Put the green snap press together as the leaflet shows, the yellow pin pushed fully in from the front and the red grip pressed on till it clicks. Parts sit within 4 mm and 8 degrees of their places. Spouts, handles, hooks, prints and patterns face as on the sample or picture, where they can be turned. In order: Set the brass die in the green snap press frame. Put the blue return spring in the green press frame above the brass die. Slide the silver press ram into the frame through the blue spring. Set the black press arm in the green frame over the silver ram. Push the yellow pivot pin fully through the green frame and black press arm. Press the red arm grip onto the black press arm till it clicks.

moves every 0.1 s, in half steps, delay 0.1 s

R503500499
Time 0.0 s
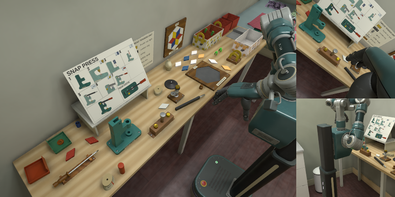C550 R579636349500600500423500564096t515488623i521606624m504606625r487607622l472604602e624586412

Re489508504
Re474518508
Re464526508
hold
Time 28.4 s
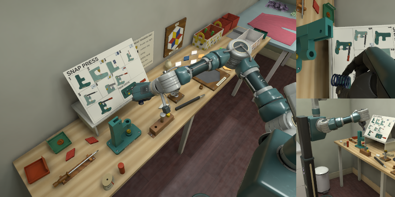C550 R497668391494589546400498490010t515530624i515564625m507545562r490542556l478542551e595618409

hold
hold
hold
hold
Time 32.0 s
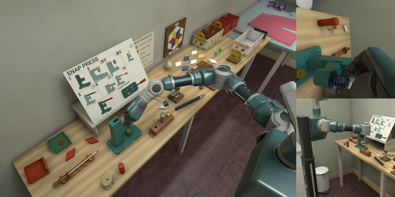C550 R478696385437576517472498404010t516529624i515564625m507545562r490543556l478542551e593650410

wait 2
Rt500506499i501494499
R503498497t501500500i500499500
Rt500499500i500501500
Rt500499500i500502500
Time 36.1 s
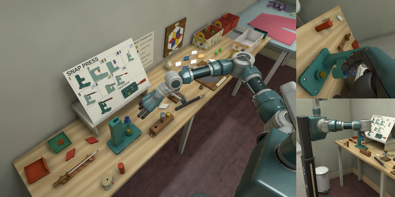C550 R502690390462591519437489423048t515514625i524577625m506576625r490541566l479539559e612637415

R535506514486528487500t500503500i500499500m500499500r500499500l500500501
R535506514487526485500t500504500i500499500m500499500l500500501
R535504514487526485500i500502500m500502500r500500501
R535504516487528485500i500501500
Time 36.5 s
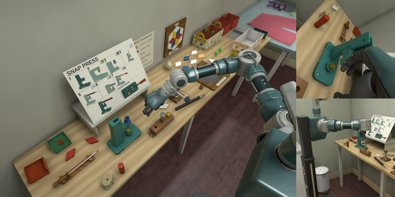C550 R510692393476596515421489439041t515518624i524574625m506574625r490540566l479539560e618635416

R536506516485528484500
R535506514485528484500
R535508514486528487500e525492498
R535518514488526488500
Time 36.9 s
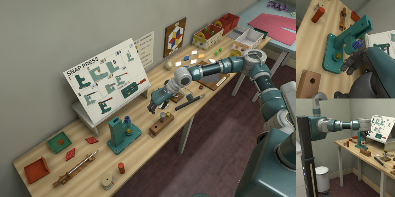C550 R518693397489599507409493458042t515519624i524575625m506575625r490540566l479539560e624634416

R531528514488522488500
R519536506491514491500
R508536501497506497500
R503524499501502498500
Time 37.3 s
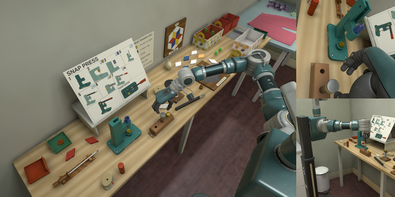C550 R524699400498600499404497474042t515519624i524575625m506575625r490540566l479539560e628634415

hold
hold
R500498496
R500500496i500501500
R500514496t500505499i500498500m500498500r500500499l500500499
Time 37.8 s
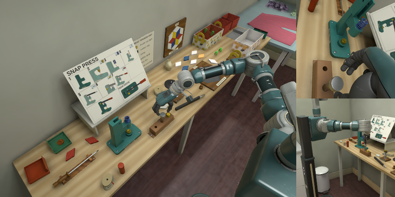C550 R525702400498600499403498475042t515519624i524575625m506575625r490540566l479539560e627635415

R500526496t500502500r500500501l501500500
R501530498t500504500i500496500m500496500r500500501
R501524498t500503500i500496500m500496500
R500514496t500504500i500496500m500496500
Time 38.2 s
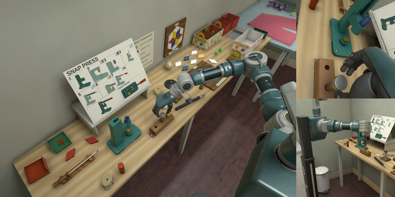C550 R525707400499600499403498475036t515522624i524573625m506573625r490540566l479539560e626637416

R500502496t500503500i500496500m500496500
Rt500503500i500496500m500496500
Rt500499500i500496500m500495500
Ri500501500m499500500
